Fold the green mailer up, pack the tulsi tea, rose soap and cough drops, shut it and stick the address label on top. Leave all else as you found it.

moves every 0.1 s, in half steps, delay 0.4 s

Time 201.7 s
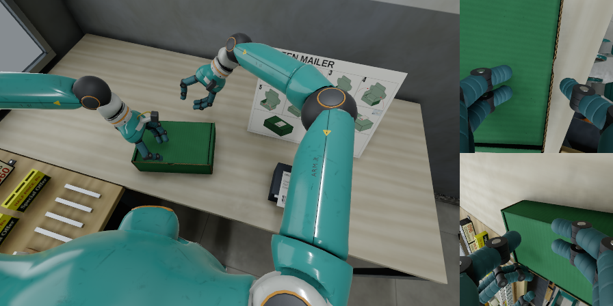C562 R465632372435575494576565492030t500476645i512523647m488523646e542576314 L444642332538592495506492401045t500531646i512470646m488469647e354568312

R476436512518536553500 L447490511500452500500t500501501i500500501m500500501e467482461
R499444514511544548500 L447490511500452500500i500500501m500500501
R521456516506552542500 L447490511500454500500t500503501
R542478514499558534500 L447492511500454500500
R563500509494562525500 L448492513500452500500
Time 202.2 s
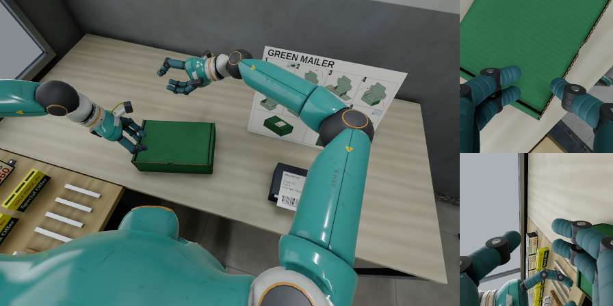C562 R450614376409535522536593499030t500476645i512523647m488523646e553584309 L429639335537592512548492412027t500521644i512478646m488477646e342563301

R580522500486564515500e534458478 L448490513500452500500
R593546489479562504500 L447490511500454500500
R598566476475558494500 L447492511502454501500
R597574463474552485500 L449492512502452501500
R593576452471546479500 L450490513501452498500
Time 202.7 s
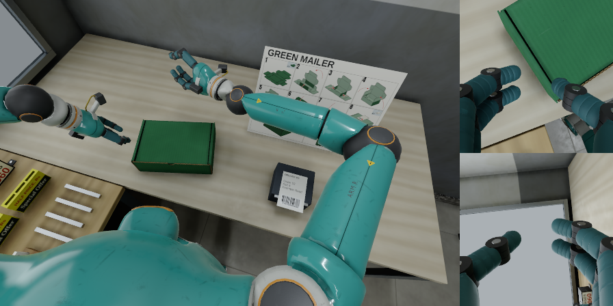C562 R461606380426508567502600491030t500476645i512523647m488523646e565587302 L415636339528592528581493442030t500524645i512477647m488476647e335561291

R586570444471540476500 L449490512501452498500
R578564439472534477500 L448490513500454500500
R562550447478526479500 L457492511500462500500
R533526472487514488500 L478496506500478500500
hold
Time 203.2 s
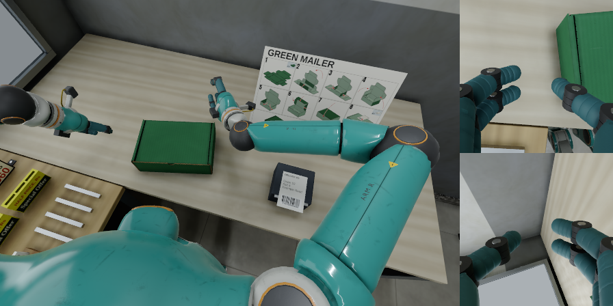C562 R488625370468533589503594466030t500476645i512523647m488523646e572579296 L400633342513591538598493483030t500524645i512477647m488476647e330559284

L499500502
hold
hold
hold
hold
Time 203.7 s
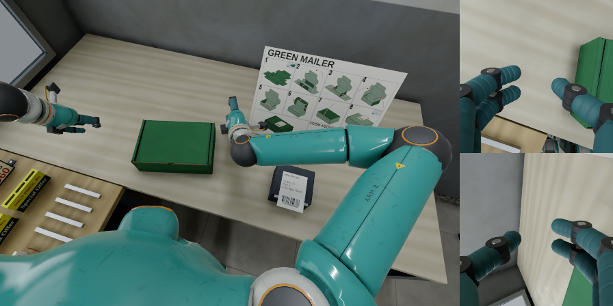C562 R499634361487547587507588453030t500476645i512523647m488523646e574576294 L392632344505591540600493506030t500524645i512477647m488476647e329559281

R499500502
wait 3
B494500494
B483499480
B469498464
R502494491 B457498451
B448499441
